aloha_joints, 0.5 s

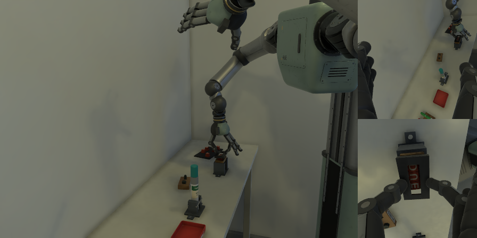R joints 36 74 -75 116 -63 -24 -31, 299 -362 111, -7 3 -100, -91 42 7, 28, tips 0 -25 145, 23 89 140, 0 21 146, -23 80 145. L joints 43 78 -7 123 -59 42 144, 450 204 654, 22 -88 -41, -90 -3 -43, 126, tips 0 76 145, 23 -74 147, 0 -74 147, -23 -74 147. Torso joints 882. Base. Camera 590 1037 636, -6 -97 -25, -100 7 -3
[0.745, 1.360, -0.118, 2.141, -1.029, 0.732, 2.517, 1.00, 0.000, 0.076, 0.145, 0.023, -0.074, 0.147, 0.000, -0.074, 0.147, -0.023, -0.074, 0.147, 0.627, 1.292, -1.309, 2.033, -1.094, -0.427, -0.546, 0.22, 0.000, -0.025, 0.145, 0.023, 0.089, 0.140, 0.000, 0.021, 0.146, -0.023, 0.080, 0.145, 0.882, 0.000, 0.000, 0.000]

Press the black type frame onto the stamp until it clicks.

[0.745, 1.359, -0.118, 2.141, -1.029, 0.732, 2.517, 1.00, 0.000, 0.076, 0.145, 0.023, -0.074, 0.147, 0.000, -0.074, 0.147, -0.023, -0.074, 0.147, 0.619, 1.284, -1.313, 2.017, -1.081, -0.437, -0.556, 0.11, 0.000, -0.014, 0.141, 0.023, 0.090, 0.139, 0.000, 0.005, 0.140, -0.023, 0.080, 0.144, 0.882, 0.000, 0.000, 0.000]
